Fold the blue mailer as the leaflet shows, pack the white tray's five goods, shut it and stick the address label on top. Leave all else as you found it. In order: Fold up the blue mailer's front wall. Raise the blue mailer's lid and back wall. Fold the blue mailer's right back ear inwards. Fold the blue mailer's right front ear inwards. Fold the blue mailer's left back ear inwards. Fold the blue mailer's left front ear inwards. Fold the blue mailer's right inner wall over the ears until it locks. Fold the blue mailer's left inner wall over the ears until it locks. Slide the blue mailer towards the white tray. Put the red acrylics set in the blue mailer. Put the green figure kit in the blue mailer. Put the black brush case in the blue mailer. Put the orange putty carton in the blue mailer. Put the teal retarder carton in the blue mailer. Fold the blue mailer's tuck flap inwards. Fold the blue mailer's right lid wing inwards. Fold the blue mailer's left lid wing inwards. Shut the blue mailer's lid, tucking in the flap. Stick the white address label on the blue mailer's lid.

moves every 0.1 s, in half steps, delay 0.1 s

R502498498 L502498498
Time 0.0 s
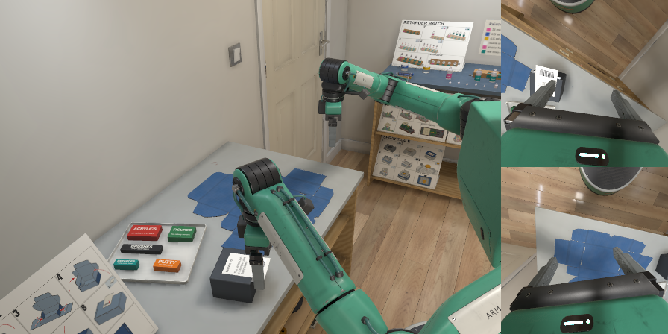C531 R557646532500600499482499402110e619630590 L496653403501600499482499402110e542635332

R502494498 L502496498
R502486498e496490499 L502488500e499490504
R502476498e498478500 L502476500e499476504
R502466498e498466500 L502464498e500466502
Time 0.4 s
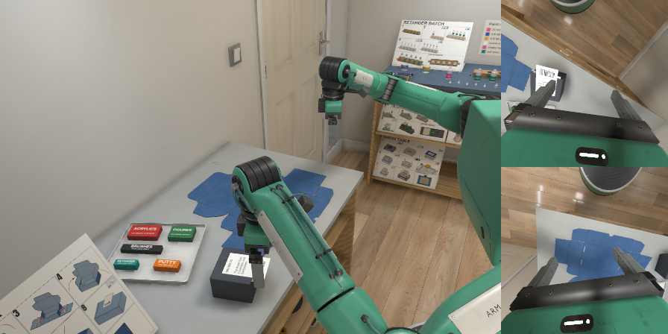C531 R557643532500600499482499402110e619627590 L496650403501600499482499402110e542632332

R502458498e496460499 L504456499e500462502
R502446500e494454497 L502446498e497452504
R502442500e492452497 L502442498e497448506
R502446498e494454497 L502446498e497452504
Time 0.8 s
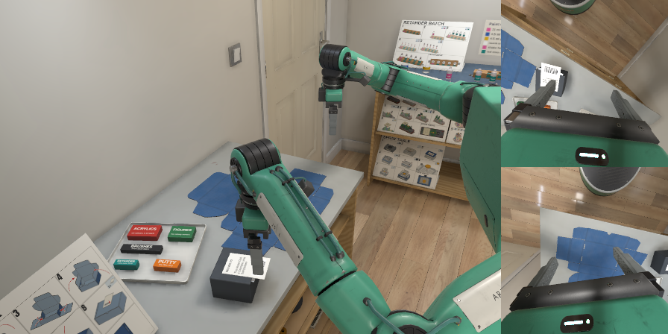C531 R557632532500600499482499402110e618617590 L496639403501600499482499402110e542622332

R502452498e494458497 L502454498e497456504
R502458498e496462499 L502460498e500462502
R502462498e498462500 L502462498e499464504
R502456498e496458499 L502456498e499460504
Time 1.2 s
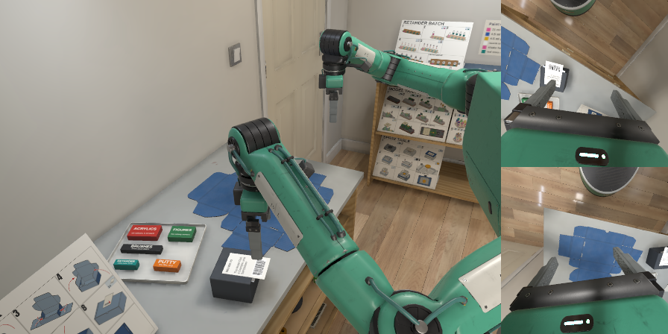C531 R557622532500600499482499402110e618608590 L496629403501600499482499402110e542614332

R502454498e496458497 L502454498e497456504
R502458498e496460499 L502458498e500458502
R502460498e496462499 L502460498e499460504
R502456498e496458499 L502456500e500456502
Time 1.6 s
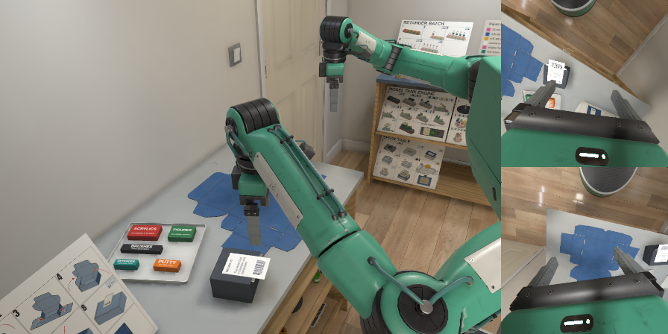C531 R557614532500600499482499402110e618599590 L496621403501600499482499402110e542604332

R502456498e496460499 L502456500e500458502
R502456498e496460499 L502456498e499460504
R502456498e496458497 L502456498e499460504
R502454498e496456499 L502454498e500456502
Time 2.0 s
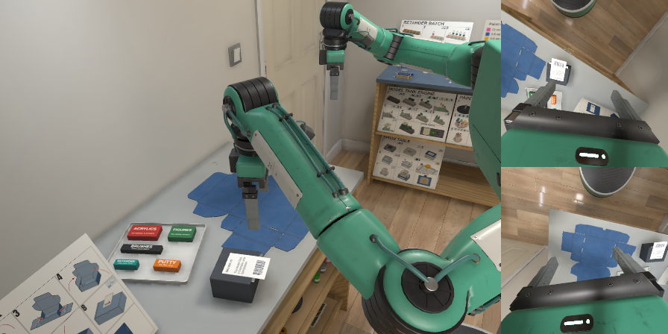C531 R557604532500600499482499402110e618590590 L496611403501600499482499402110e542595332

R502458498e498460500 L502458498e500458502
R502466498e500462500 L502466498e500462502
R502478498e500472500 L502478498e500474502
R504490499 L502490498
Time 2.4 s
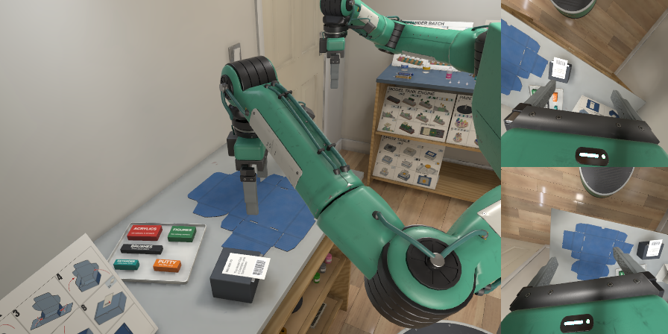C531 R557598532500600499482499402110e619581590 L496604403501600499482499402110e542587332

hold
hold
hold
R502496498
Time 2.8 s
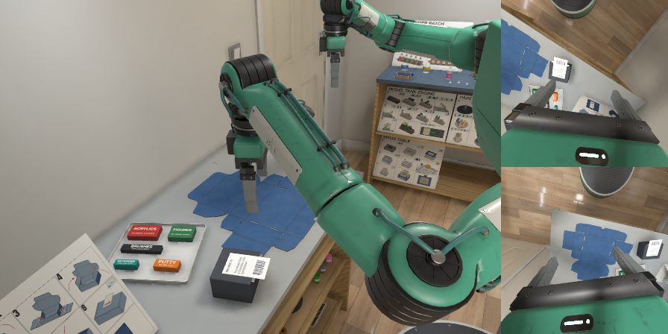C531 R557597532500600499482499402110e619581590 L496604403501600499482499402110e542587332

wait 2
R501500492498500500500
R500502486494500501500
R497506479488500500500
R496508471484500502500e498502498
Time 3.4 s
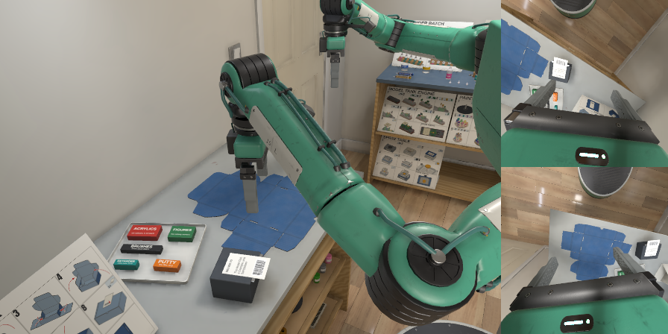C531 R557598530500600496482496402110e619582590 L496604403501600499482499402110e542587332

R497508463482498501500e500504500
R496508457478500501500e496506497 L504498499
R495508449474500500500e498512500
R494508443470502500500e500512500
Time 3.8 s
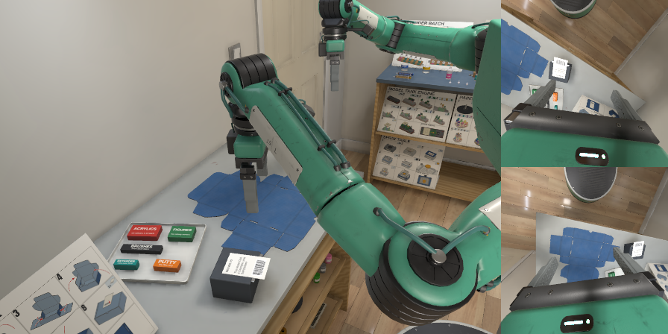C531 R555600522499598481482481403110e619583590 L497604403501600499482499402110e542587332

R493506436466504499500e498512498
R494500432460506498500e500514498
R494496430458508498500e504514501
R490490428456510498500e500516498
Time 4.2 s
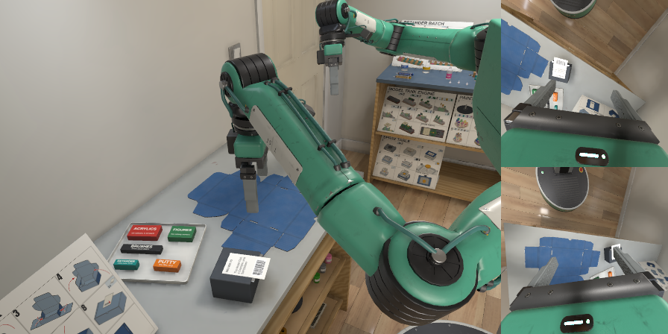C531 R554601509500590455479456413110e619586590 L496604403501600499482499402110e542587332

R487482423450514495500e500516498
R485474425447516492500e502518498
R480468430447520490500e502520498
R473462437445524488500e502518498
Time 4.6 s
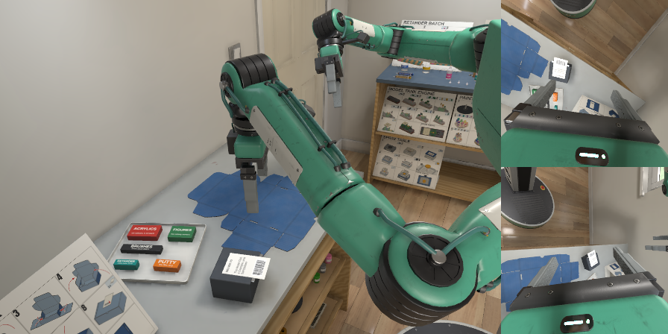C531 R550597493497568426468430437110e620589590 L496604403501600499482499402110e542586332

R465456446441528485500e504520499
R458452457442532483500e506522499
R448452470440538481500e508522499
R439456487441540477500e508522499
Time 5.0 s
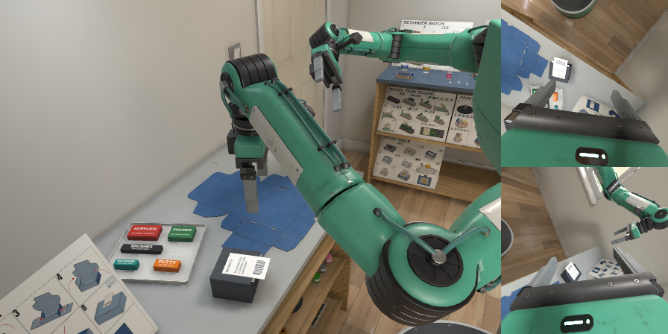C531 R542588482484533407449417479110e621593590 L496604403501600499482499402110e542587332

R431462504441544473500e507526497
R420472519442548467500e505524497
R417486530443550463500e501524494
R413502542444552457500
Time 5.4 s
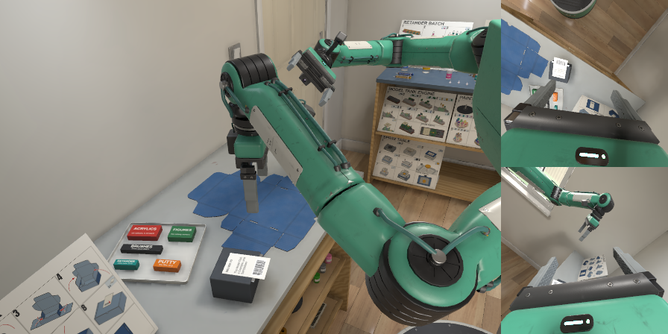C531 R525581484456499410434433533110e623597589 L496604403501600499482499402110e542587332

R414518548442552451500
R420536549437550446500
R427550546432548442500
R435562541424546438500e475544474
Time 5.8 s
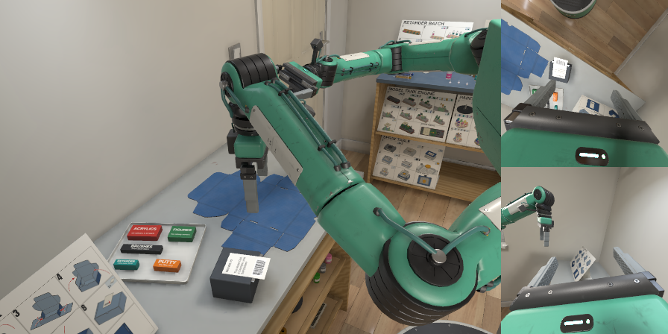C531 R507587495424487437438484577110e621604587 L496604403501600499482499402110e542587332

R445570532416546437500e470548469
R458578522412544441500e467554463
R471582516411544445500e468558459
R482584512410544451500e468556457
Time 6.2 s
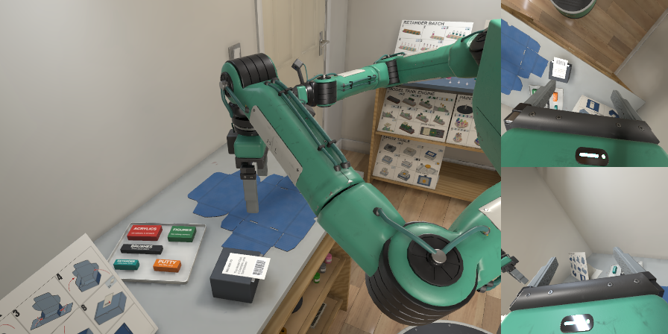C531 R496603502405498470475557578110e616615580 L496604403501600499482499402110e542587332

R495586509412546455500e472552458
R505584509415548459500e474548458
R512584512417550462500e478544458
R520582513420552464500e481540461
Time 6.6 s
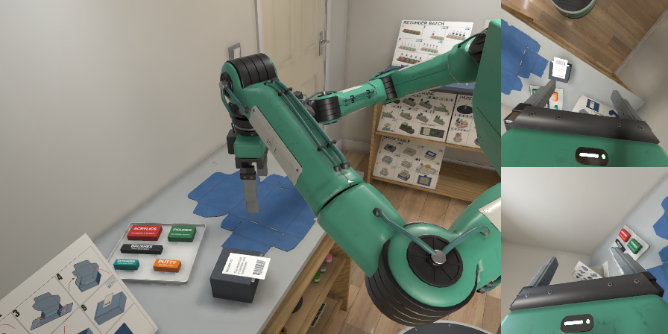C531 R495624505403524502524595518110e611626571 L496604403501600499482499402110e542587332

R526580516424554465500e485536463
R534578517429554463500e486530468
R538572518432556464500e488524472
R542566514436556465500e488520474
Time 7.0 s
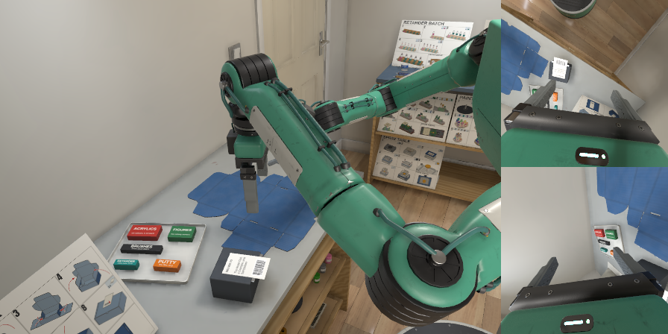C531 R501639508415551516542582461110e609632565 L496604403501600499482499402110e542587332

R547556511440556465500e489514478
R551548509446556466500e490510482
R552540505454552467500e490508484
R552532502458548466500e492508487
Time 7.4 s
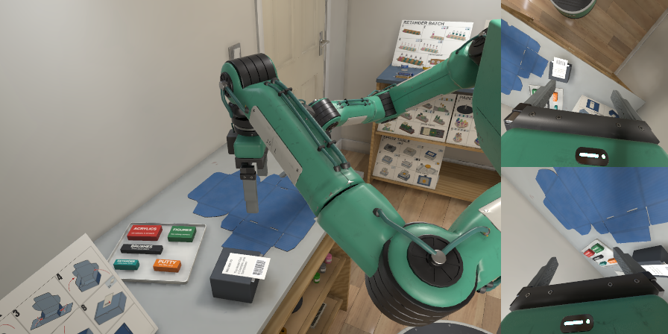C531 R511652510440578519532545417110e608635561 L496604403501600499482500402110e542587332

R551522499464544469500e492506489
R549514499468540469500e491504491
R547510497474536472500e493504491
R543506496477534474500e493502491
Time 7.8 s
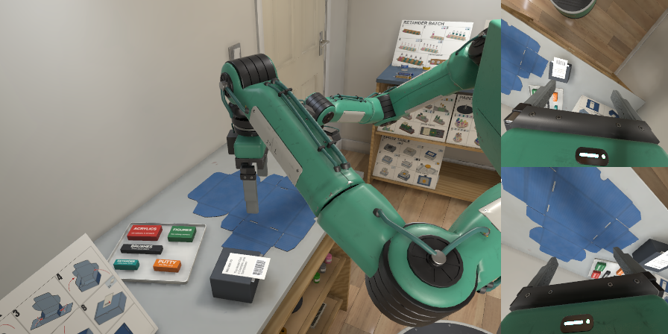C531 R521656510466593512509516402110e607636560 L496604403501600499482500402110e542587332

R537502493481528477500e493502493
R533498495485524480500e493502493
R529496496488520482500e493502493
R525496498492516485500e495500495
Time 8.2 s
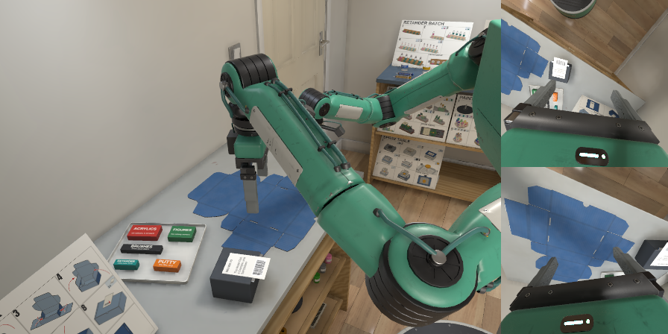C531 R529657509483598505490503401110e607637559 L496604403501600499482500402110e542587332

R521498497494512487500e495500495
R514498498495508491500
R508498499
hold
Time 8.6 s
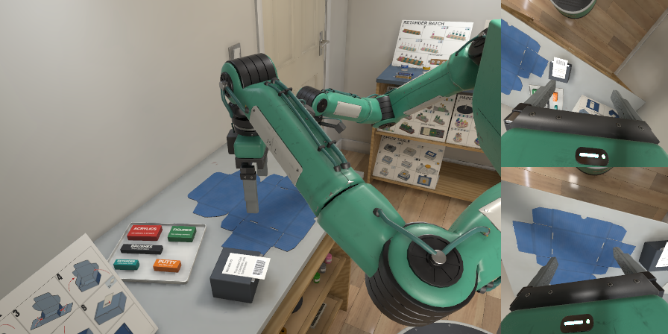C531 R532657509492600501482500402110e607637558 L496604403501600499482500402110e542587332

hold
hold
hold
R504496501
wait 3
B502498495
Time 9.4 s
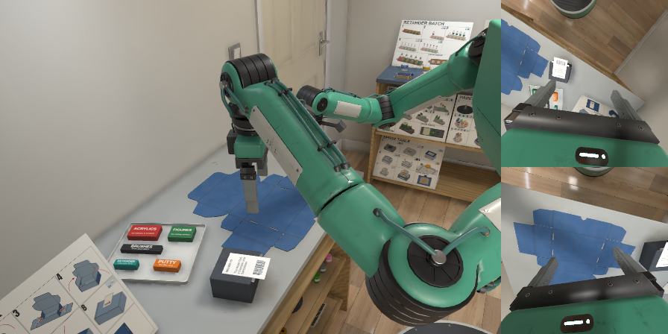C531 R533656509491600501482500402110e607637558 L496604403501600499482500402110e542587332

B506493483
R502500502 B512487467
B517481452
B521476440
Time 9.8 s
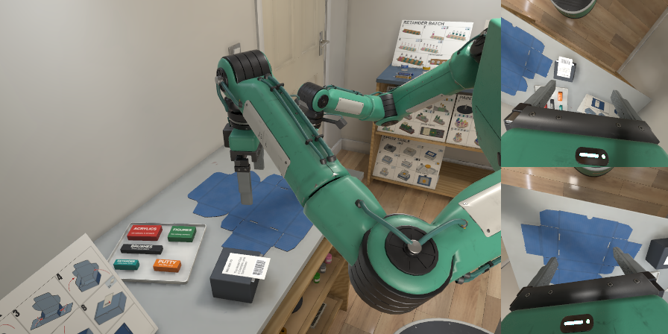C531 R536656521492600503476501403110e615637569 L492604417500600500476500403110e530587349

B522474435
B523473433
B522474435
B519477443
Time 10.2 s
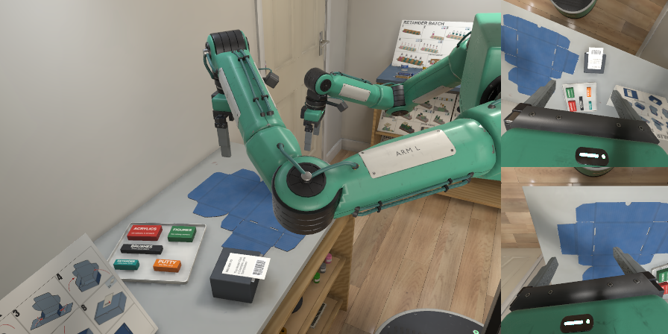C531 R550657562492600504455500411110e636637588 L485604471500600499455499411110e509587389

B515482454
B511488469
B505495485
hold
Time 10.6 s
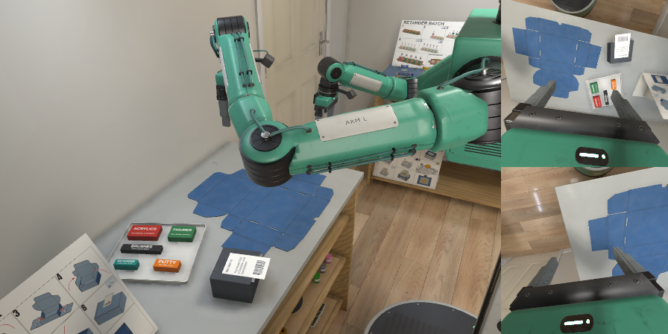C531 R560657579492600504447499415110e648637596 L487604495500600499447499416110e502586411

hold
hold
hold
hold
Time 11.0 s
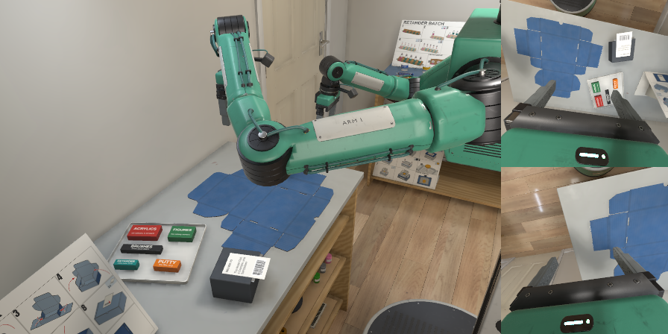C531 R560656578493600505446500416110e648637596 L486604493500600499446500416110e502587411

hold
hold
hold
R460520500e470472514 L490550499502500502484e501492482
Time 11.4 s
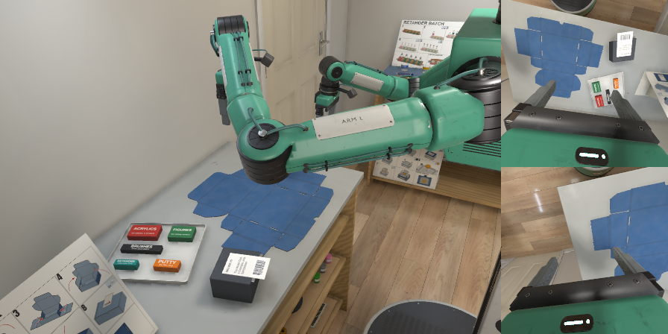C531 R560657578493600505446500416110e647637596 L486604494500600499446499416110e502587411

R417546504e437456513 L480602501502500502469e501486464
R398554505500500498500e421474490 L470624498502500502500e504508470
R398556503498500498491e418494468 L470624496502500502484e506536485
R415558502e430502464 L474622496502500502500e509550493
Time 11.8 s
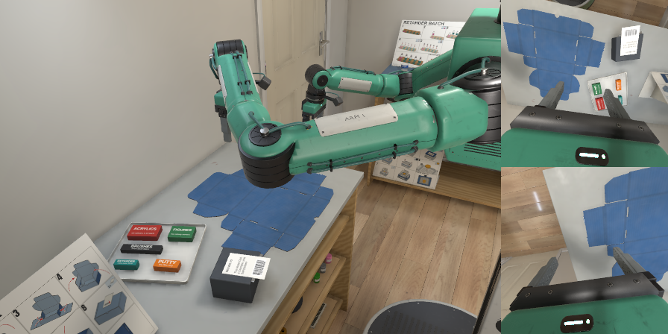C531 R543666579494600504447501415109e633632595 L482625494499600500446499416069e503589404

R433558502500500502474 L478622499503500505484e511554495
R455554502 L478622499e510550501
R469546502502500502471 L476622499501500504485
R480546501 L476620499
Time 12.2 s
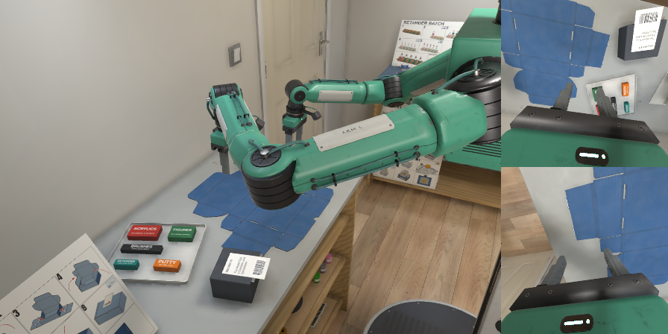C531 R530679580495600504446500416065e624633589 L476652494497600501446500416037e505599404

R484548500500500502471 L476622501504500503484
R486550500 L476624499504500503500
R486550500502500500470 L476620499501500504484e514546528
R486552500 L476622499501500504500e515544535
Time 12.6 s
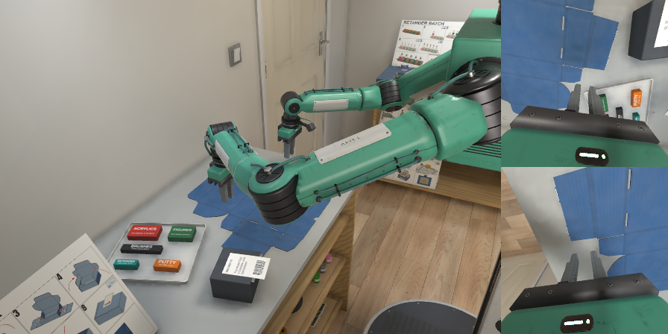C531 R525691580495600504446500416004e621635585 L470682493496600503446500416000e508610407

R490548503 L478614501503500505500
R496528501 L488570500
R500508500500500502500 L498522500
R502496498
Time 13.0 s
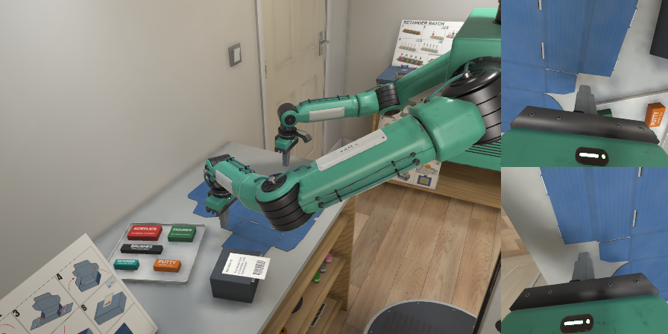C531 R523698580495600504446501416000e619636582 L466698494494600504446500416000e511616412

hold
hold
hold
hold
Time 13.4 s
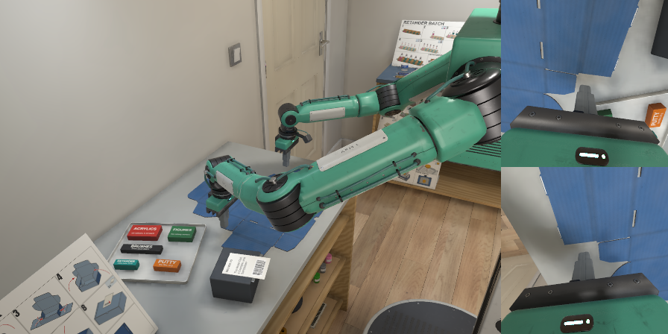C531 R523698580494600504446500416000e619637582 L466698493494600504446500416000e511616411

R502498502 L504496503
hold
L502496500
hold
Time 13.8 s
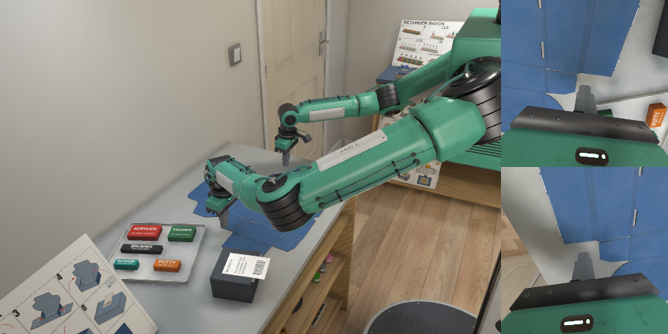C531 R523698580494600504446500416000e619636582 L466698494494600504446500416000e511616412

hold
R502512498 L504512501
R502526498 L508526499
R503532496 L510532499
R502530498 L506530501
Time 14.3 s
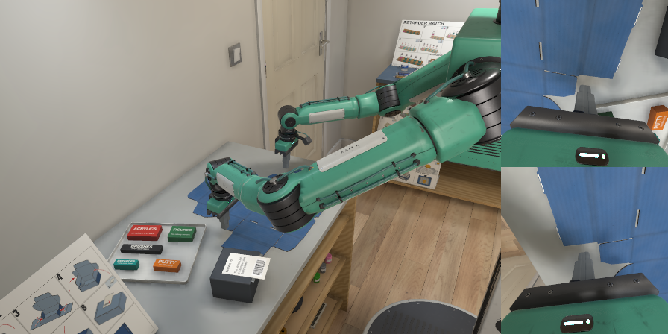C531 R523702580494600504446500416000e619638581 L467702494494600504446500416000e512619413

R504524499500500500500 L506524499
R506516499 L508516499
R513506494 L514506500
R524504489 L524502499
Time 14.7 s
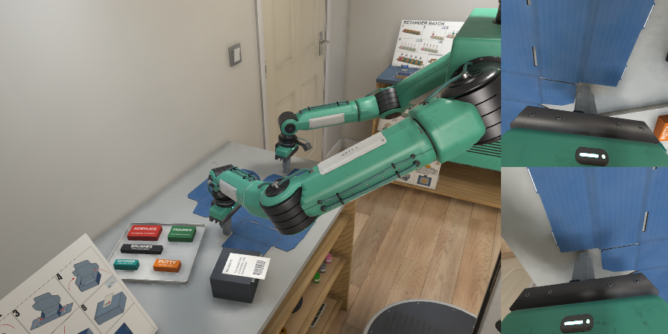C531 R523706580494600504446500416000e620639580 L468706494494600504446500416000e513620413

R542506490 L541502498
R558506490 L555502498
R568506494 L565502497e502504484
R569506498 L567502498e502504486
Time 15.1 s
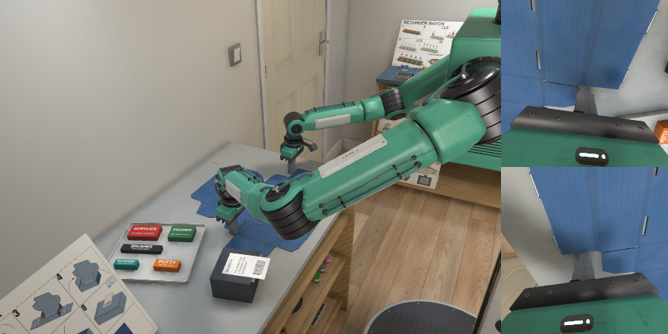C531 R531706578494600504446500416000e629642583 L476706493493600504447500415000e513621408

R569506500e557508524 L567502498e504506486
R571506498 L567504498
R569506498 L569504498
R569506498 L565504497
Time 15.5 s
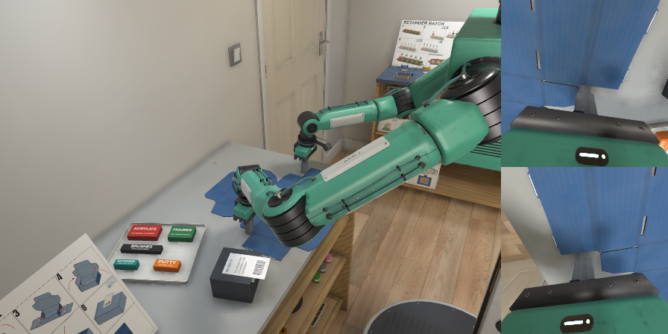C531 R545706577493600504446500416000e641644588 L490706493493600504447500415000e514622404

R569506498 L571504496
R571506498 L567504498
R571506498 L571504496
R567506498 L567504496
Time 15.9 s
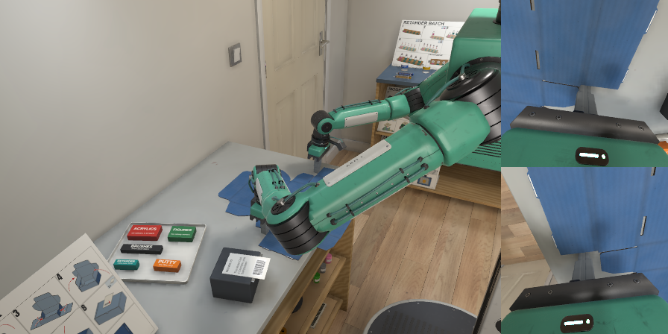C531 R557706577493600504446500416000e654644591 L502706492494600504447500415000e516624401

R555506494 L557504496
R542502492 L541500498e500502502
R523482495 L519480497
R508460499 L503458496
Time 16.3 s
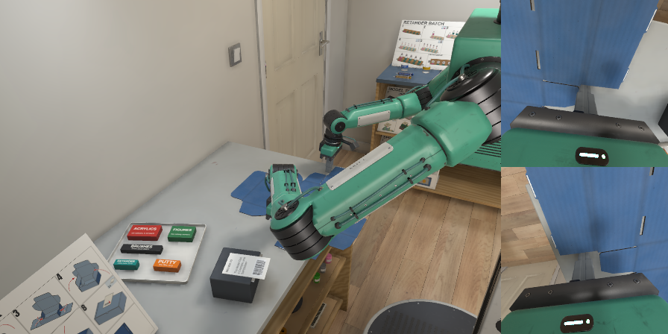C531 R566705576494600504446500416000e661644593 L512706491495600504446500416000e516624399

R500462502 L492460499
R500486500
hold
hold
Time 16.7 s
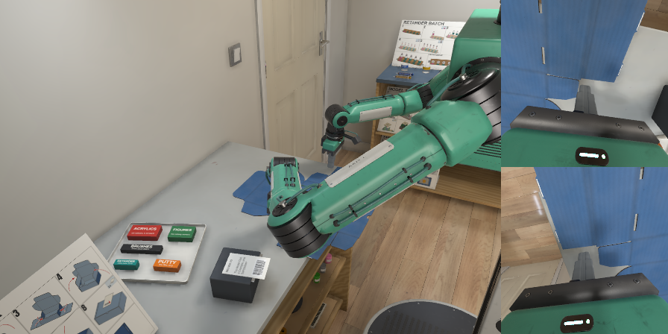C531 R566700576494600504446500416000e660643594 L512700491494600504446500416000e515622399

hold
hold
hold
R503498496 L501498496
hold
